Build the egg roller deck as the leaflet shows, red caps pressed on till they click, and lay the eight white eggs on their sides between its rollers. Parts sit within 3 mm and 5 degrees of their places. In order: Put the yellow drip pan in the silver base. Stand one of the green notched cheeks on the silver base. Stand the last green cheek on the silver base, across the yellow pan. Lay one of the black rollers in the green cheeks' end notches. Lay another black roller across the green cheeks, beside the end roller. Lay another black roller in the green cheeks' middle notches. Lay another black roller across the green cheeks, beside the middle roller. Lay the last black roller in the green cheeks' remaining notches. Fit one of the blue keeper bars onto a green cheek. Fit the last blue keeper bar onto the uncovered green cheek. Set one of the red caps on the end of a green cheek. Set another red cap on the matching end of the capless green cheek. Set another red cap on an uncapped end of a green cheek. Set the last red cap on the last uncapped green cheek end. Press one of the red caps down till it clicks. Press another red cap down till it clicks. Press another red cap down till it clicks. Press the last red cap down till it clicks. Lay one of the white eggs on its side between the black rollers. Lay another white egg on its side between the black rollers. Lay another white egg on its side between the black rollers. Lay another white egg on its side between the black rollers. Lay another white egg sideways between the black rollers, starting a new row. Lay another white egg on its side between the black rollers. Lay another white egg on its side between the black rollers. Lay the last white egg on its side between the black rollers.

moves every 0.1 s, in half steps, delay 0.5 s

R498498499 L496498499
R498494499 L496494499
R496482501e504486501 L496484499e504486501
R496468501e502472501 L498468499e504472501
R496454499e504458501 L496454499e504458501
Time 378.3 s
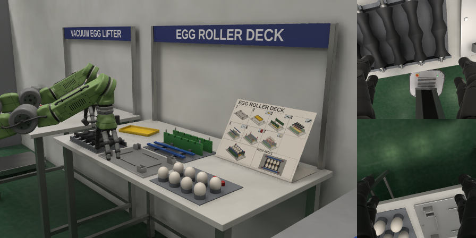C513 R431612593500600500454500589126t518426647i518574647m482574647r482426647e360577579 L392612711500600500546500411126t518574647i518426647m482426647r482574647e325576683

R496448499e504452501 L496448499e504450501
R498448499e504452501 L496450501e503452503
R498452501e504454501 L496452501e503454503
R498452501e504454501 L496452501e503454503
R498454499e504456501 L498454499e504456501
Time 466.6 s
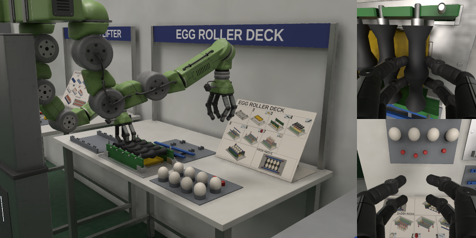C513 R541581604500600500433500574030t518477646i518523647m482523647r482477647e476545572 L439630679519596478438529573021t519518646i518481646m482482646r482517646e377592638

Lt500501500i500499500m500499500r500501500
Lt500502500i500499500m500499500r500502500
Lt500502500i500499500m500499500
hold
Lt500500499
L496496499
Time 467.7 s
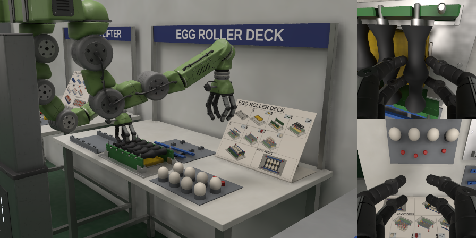C513 R541581604500600500433500574030t518477646i518523647m482523647r482477647e476545572 L439631679519596478438529573027t519521646i518478647m482479647r482520646e376592638

L544484506508546500500
L555492505511556499500
L559494504513558499500t499501500
L567492504513558497500
L574490504513560497500
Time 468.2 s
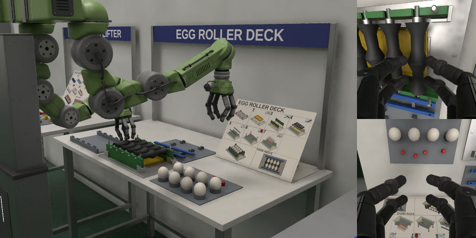C513 R541580604500600500433500574030t518477646i518523647m482523647r482477647e476545572 L440621681517596479447527580027t519521646i518478647m482478647r482521646e380587641

L576492505513560497500
L576494503515558498500
L572500504513558497500
L565508504513560497500i500499500
L555518503513560497500
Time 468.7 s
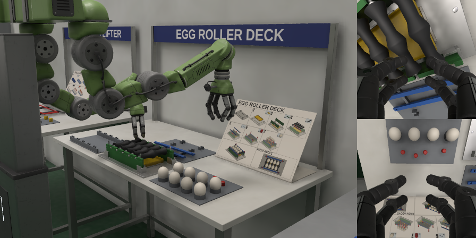C513 R541581604500600500433500574030t518477646i518523647m482523647r482477647e476545572 L457620683507598482495518598028t518522646i518478647m482478647r482522646e394579648

L549526501514558496500
L543534502512552495500
L537538502511544497500
L525534501509534498500
L513526499505522497500
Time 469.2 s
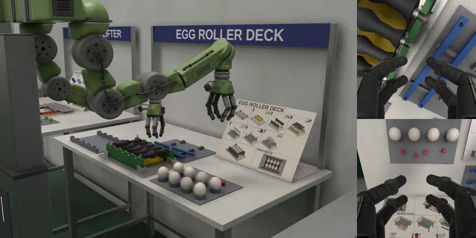C513 R541581604500600500433500574030t518477646i518523647m482523647r482477647e476545572 L476622684499600491547508588029t518522646i518478647m482478647r482522646e410571651

L502514501
L498504499
Le498488499
hold
hold
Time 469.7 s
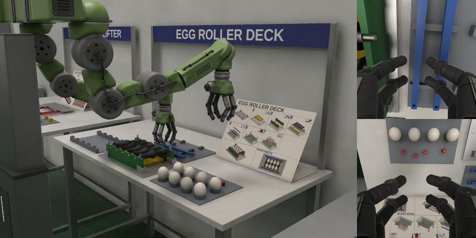C513 R541581604500600500433500574030t518477646i518523647m482523647r482477647e476545572 L485630685499600499576501565029t518522646i518477647m482478647r482522646e416570650

L496512499502502499500
L494526498
L494532498
L496528499
L496522501
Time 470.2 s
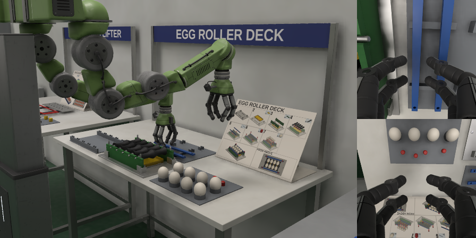C513 R541581604500600500433500574030t518477646i518523647m482523647r482477647e476545572 L485631684499600500576501565029t518522646i518477647m482478647r482522646e416569650

L496518499
hold
hold
hold
hold
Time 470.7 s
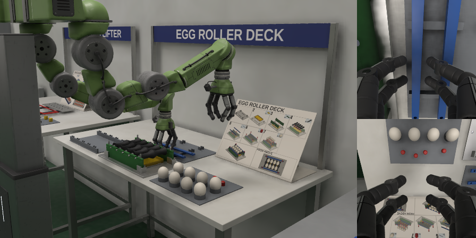C513 R541581604500600500433500574030t518477646i518523647m482523647r482477647e476545572 L484638684500600501577500564029t518522646i518477647m482478647r482522646e415572649

hold
L496498501
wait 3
Lt500495500i500506500m500506500r500495500
Lt500489500i500511500m500511500r500489500
Lt500497500i500503499m500504499r500497499
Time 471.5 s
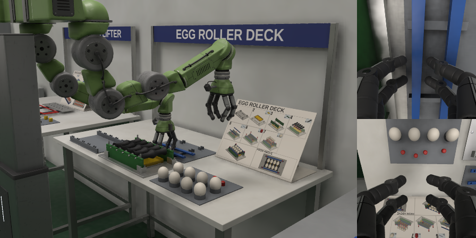C513 R541581604500600500433500574030t518477646i518523647m482523647r482477647e476545572 L484639684500600501577500564029t518522646i518477647m482478647r482522646e415572649

Lt500491497i500515495m500515494r500485495
Lt500497500i500504500m500504500r500497500
Lt500501501i500499501m500499501r500501501
Lt500492496i500511495m500512495r500488495
Lt500482491i500525487m500526486r500475487
Lt500478489i500530483m500532482r500469483
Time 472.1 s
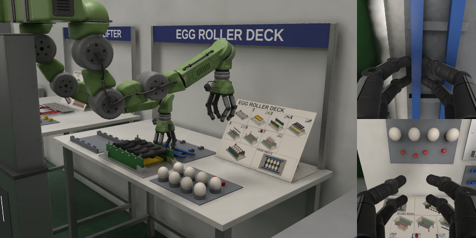C513 R541581604500600500433500574030t518477646i518523647m482523647r482477647e476545572 L484639684500600501577500564014t518515646i518485646m482486646r482515645e415572649

Lt500479489i500530483m500531482r500470483
L496484499r500470483
L496464499
L498444499m500531482
L498436499
L493434496
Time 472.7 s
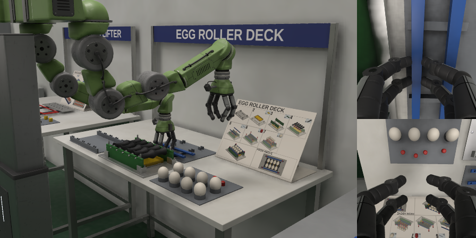C513 R541581604500600500433500574030t518477646i518523647m482523647r482477647e476545572 L484639684500600501577500564010t518513645i518487645m482488645r482513645e415572649

L488436490
L473442478
L451452459
L431468443
L421486434
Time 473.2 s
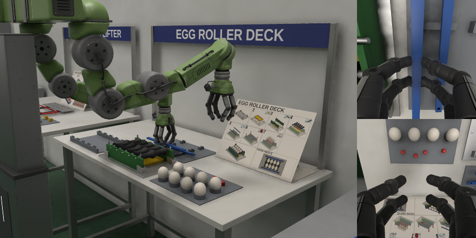C513 R541581604500600500433500574030t518477646i518523647m482523647r482477647e476545572 L484628684500600501577499564010t518513645i518487645m482488645r482513645e414570649

L416498431
L416502429
L416504431
L414506428497500503500
L418508431
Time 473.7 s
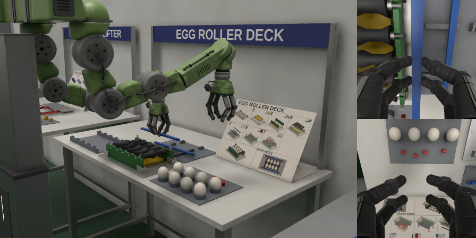C513 R541581604500600500433500574030t518477646i518523647m482523647r482477647e476545572 L473616675501600501577498564010t518513645i518487645m482488645r482513645e402573641

L421508434
L433510444
L449514459
L470514475
L486508490
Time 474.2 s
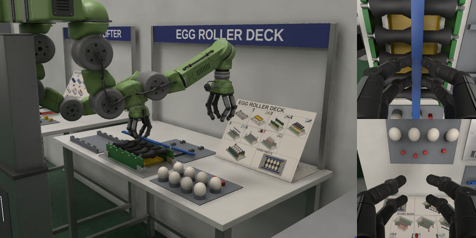C513 R541581604500600500433500574030t518477646i518523647m482523647r482477647e476545572 L452617657501600501577499564010t518513645i518487645m482488645r482513645e380579629

hold
hold
hold
L498510499
L498520499500502500500
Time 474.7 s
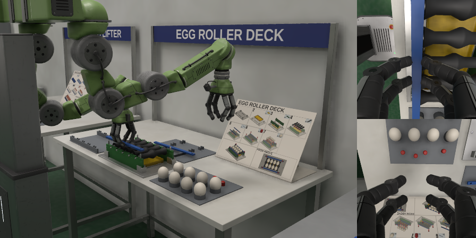C513 R541580604500600500433500574030t518477646i518523647m482523647r482477647e476545573 L439619646500600501577499564010t518513645i518487645m482488645r482513645e369581625

L498522499
L500516500
L498510499
hold
hold
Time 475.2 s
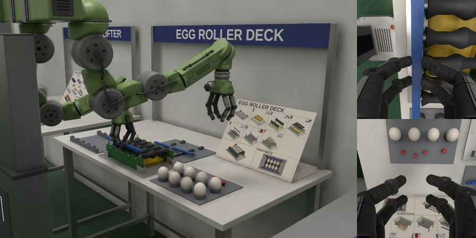C513 R541581604500600500433500574030t518477646i518523647m482523647r482477647e476545572 L439621646500600500577500564010t518513645i518487645m482488645r482513645e369582625

hold
hold
Lt500489495i500518492m500518492r500482492
Lt500499500i500502500m500502500r500498500
Lt500501500i500499500m500499500r500501500
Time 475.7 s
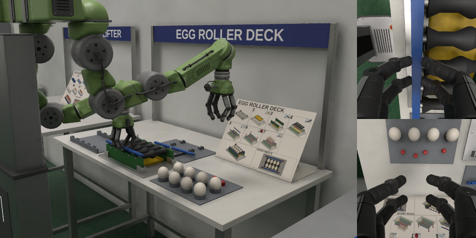C513 R541581604500600500433500574030t518477646i518523647m482523647r482477647e476545573 L439624646500600500577500564010t518513645i518487645m482488645r482513645e368584625

Lt500501500i500499500m500499500r500501500
Lt500502499i500499499m500499499r500501499
Lt500501500
Lt500501500r500501500
hold
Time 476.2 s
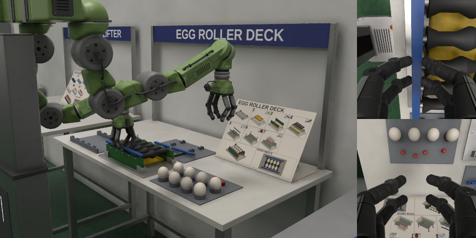C513 R541581604500600500433500574030t518477646i518523647m482523647r482477647e476545573 L439624646500600500577500564013t518514646i518485646m482486646r482515646e368584625

L500490500
L501470502
L515460514i500499500m500499500
L541472539502498499500t500502501i500498501m500498501r500501501
L569486559502496499500m500497501r500502501
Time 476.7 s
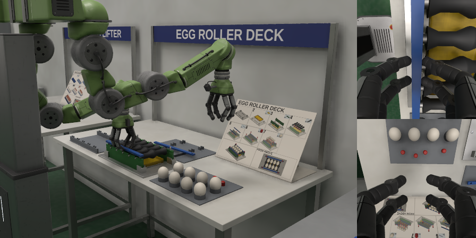C513 R541581604500600500433500574030t518477646i518523647m482523647r482477647e476545573 L439624646500600500577500564016t518516645i518484645m482485645r482516645e368584625

L582494569t500502501i500498501r500502501
L585498574501498498500t500502501
L587500576503496497500m500499500
L585500576504496495500i500499500r500501500
L585502576
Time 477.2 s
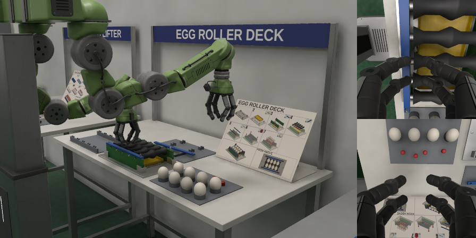C513 R541580604500600500433500574030t518477646i518523647m482523647r482477647e476545573 L447618653500600501576499565018t518517646i518483646m482483646r482517646e378580628

L583510573504498495500
L583520573504496495500e576458548
L582532571504496495500
L575538565504496493500
L562542555
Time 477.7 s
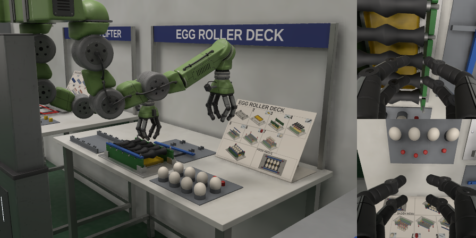C513 R541581604500600500433500574030t518477646i518523647m482523647r482477647e476545572 L470619672500600501575499566021t518519647i518482646m482482646r482519646e402575641

L544536537502498494500
L523526521502498494500
L508512508
hold
hold
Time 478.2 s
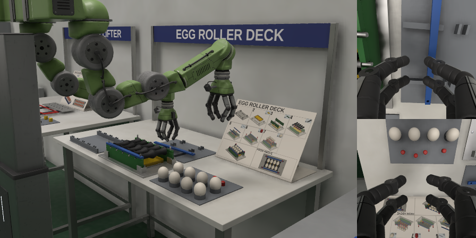C513 R541581604500600500433500574030t518477646i518523647m482523647r482477647e475545572 L491627690501600503573497569022t518519647i518481646m482481646r482519646e421563653

L496500499
L498508499t500504499i500496500m500496500r500504500
L496526501
L496538501502500499500t500503500
L496536501r500501500
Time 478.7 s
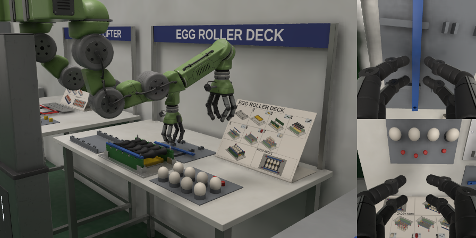C513 R541581604500600500433500574030t518477646i518523647m482523647r482477647e475545572 L495631693503600503572495569022t518519647i518481646m482481646r482519646e424561655

L498524499
L496512499
hold
hold
hold
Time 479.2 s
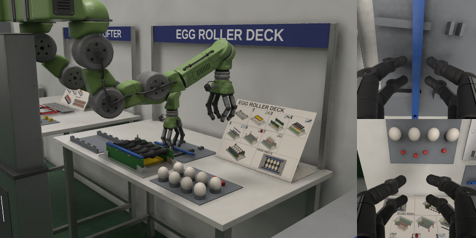C513 R541581604500600500433500574030t518477646i518523647m482523647r482477647e475545572 L495638693504600504572494569029t518523647i518478646m482478646r482523646e424561655

Lt500495500i500504500m500504500r500495500
Lt500489500i500510500m500510500r500490500
Lt500489500i500511500m500511500r500489500
Lt500494498i500508498m500508498r500492498
Lt500487494i500519492m500519492r500481492
Lt500480490i500528485m500528485r500472485
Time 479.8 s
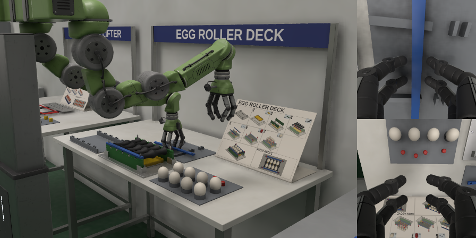C513 R541581604500600500433500574030t518477646i518523647m482523647r482477647e475545572 L495640693504600504572494569028t518522647i518478646m482478646r482522646e424561655

Lt500481490
L496496499t500481490i500527485m500528485r500473485
L496486499i500527486m500527486r500474486
L496466499
L496448499i500528485m500528485r500473486
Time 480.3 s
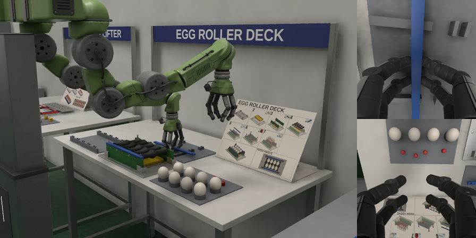C513 R541581604500600500433500574030t518477646i518523647m482523647r482477647e476545572 L495640693504600504572494569010t518513646i518486646m482486646r482513646e424561655

L496440499
L495438496
L491436495
L479442486498502501500
L464450471497504503500
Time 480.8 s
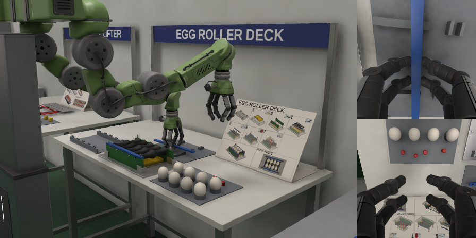C513 R541581604500600500433500574030t518477646i518523647m482523647r482477647e476545572 L495634693504600505572494569010t518512646i518486646m482486646r482512646e423562654

L446464456496504505500
L431480443496504505500
L424496437496504505500
L426506438496506505500
L438512447496504505500
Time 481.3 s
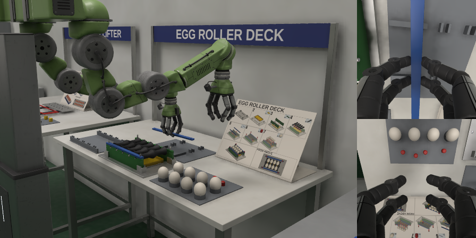C513 R541581604500600500433500574030t518477646i518523647m482523647r482477647e476545572 L491619690504600504573494568010t518512646i518486646m482486646r482512646e420563652

L454516462496504505500
L473516478
L488510490497502503500
hold
hold
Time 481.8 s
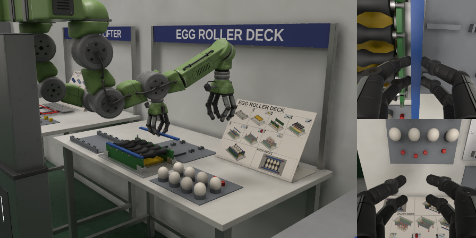C513 R541580604500600500433500574030t518477646i518523647m482523647r482477647e476545572 L474617675502600502575497566010t518512646i518486646m482486646r482512646e404572642

L496498499
L496502501
L496514501
L498520501500502500500
L498520501
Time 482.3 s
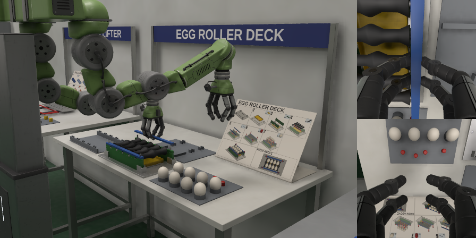C513 R541581604500600500433500574030t518477646i518523647m482523647r482477647e476545572 L471620672500600500576500564010t518512646i518486646m482487646r482512646e402574641

L498512499
L496506499
L496500499
hold
hold
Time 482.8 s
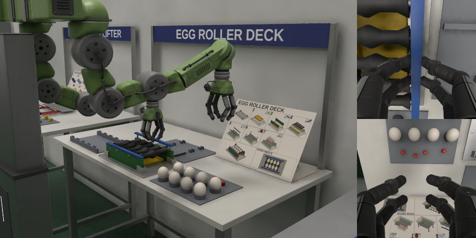C513 R541581604500600500433500574030t518477646i518523647m482523647r482477647e476545572 L471623673500600500577500564010t518512646i518486646m482487646r482512646e402575641

Lt500484492i500524487m500525487r500477488
Lt500493497i500511496m500511496r500490496
Lt500501500i500500501m500500501r500500501
Lt500501500i500499500m500499500r500501500
Lt500501500i500498500m500498500r500501500
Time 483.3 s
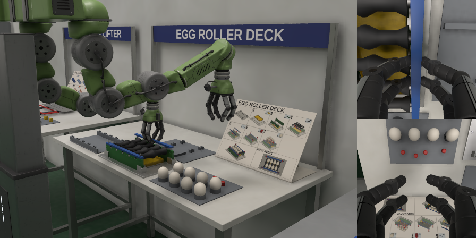C513 R541581604500600500433500574030t518477646i518523647m482523647r482477647e476545572 L471624673500600500577500564010t518512646i518486646m482487646r482512646e402575641

Lt500501499i500498499m500498499r500501499
Lt500502500i500497500m500497500
Lt500501499m500497500r500501499
R496500499 Lt500501500
R486518506 L496484501i500498500m500497500
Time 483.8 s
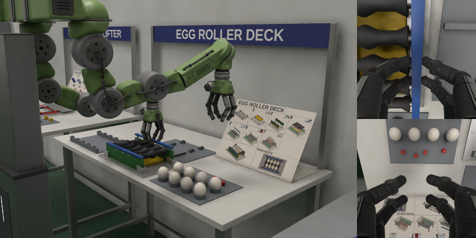C513 R541581604500600500433500574030t518477646i518523647m482523647r482477647e476545572 L471624673500600500577500564014t518515646i518485646m482485646r482515646e402575641

R470544519e481532503 L493464502e503496503
R456568529500502500500e466542503 L478458521m500499500r500501500
R449582533e460552503 L455464543t500501501i500500501m500500501r500502501
R444590538500502500500e460562503 L437474563t500502501
R442594538500504500500e462568504 L426484571r500502501
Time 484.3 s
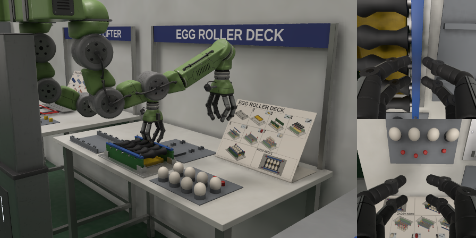C513 R540582605500600500433500574030t518477646i518523647m482523647r482477647e475546572 L470623673500600500577500564018t518517646i518482646m482483646r482516645e402575641

R444592538 L423490576
R448594537 L423492576
R454594531501502498500 L423494576
R462592525 L423494574i500499500
R475576516 L421494573
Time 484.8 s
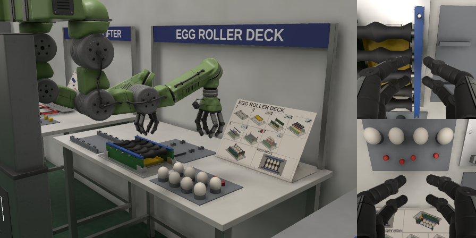C513 R528604613500600500434500575030t518477646i518523647m482523647r482477647e465561573 L459615684500600500577500564021t518518647i518481647m482481647r482518646e396573644

R486558506502500501500 L423494576
R494532500 L423494574
R499512498e500508500 L423494574e479474531
L423494574
L423494574
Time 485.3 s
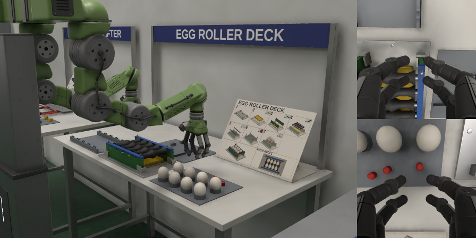C513 R517627621500600499435501576030t518477646i518523647m482523647r482477647e458575573 L439613705500600500577500564021t518518647i518481647m482481647r482519646e388572650

L423494574
L423494574
L424494572
L426492571
L437494561
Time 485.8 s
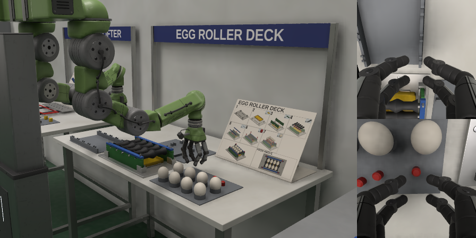C513 R517632621500600500435500576030t518477646i518523647m482523647r482477647e457577573 L419613725500600499577500564022t518518647i518481647m482481647r482519646e383567659

L450494546
L470496527
L487496509
hold
hold
